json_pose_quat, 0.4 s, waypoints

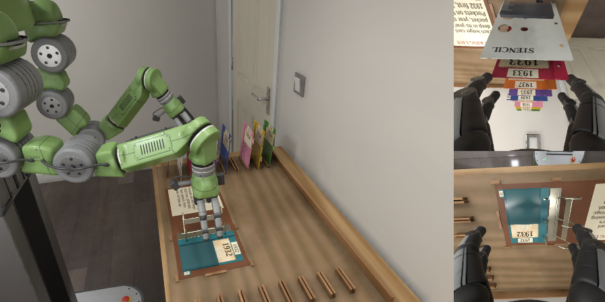R 505 -264 133, 3 1 -100, -4 100 1, 126, tips 18 -79 144, 18 79 144, -18 78 144, -18 -79 144. L 513 198 205, 56 3 -83, -6 100 0, 121, tips 18 68 147, 18 -69 146, -18 -62 149, -18 61 149. Base. Camera 427 -989 719, 16 87 -46, 98 -19 -1
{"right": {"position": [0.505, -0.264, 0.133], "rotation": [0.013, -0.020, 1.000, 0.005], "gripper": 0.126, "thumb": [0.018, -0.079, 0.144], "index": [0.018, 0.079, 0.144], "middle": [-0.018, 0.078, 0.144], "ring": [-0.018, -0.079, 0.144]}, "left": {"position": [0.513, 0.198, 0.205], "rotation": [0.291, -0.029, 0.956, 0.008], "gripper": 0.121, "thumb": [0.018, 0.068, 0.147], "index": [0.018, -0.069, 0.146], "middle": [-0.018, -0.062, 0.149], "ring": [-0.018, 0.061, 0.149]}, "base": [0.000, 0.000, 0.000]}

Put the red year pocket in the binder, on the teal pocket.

{"right": {"middle": [-0.018, 0.079, 0.144]}, "left": {"position": [0.518, 0.139, 0.243], "rotation": [0.302, -0.028, 0.953, 0.009], "gripper": 0.106, "thumb": [0.018, 0.064, 0.148], "index": [0.018, -0.061, 0.148]}}
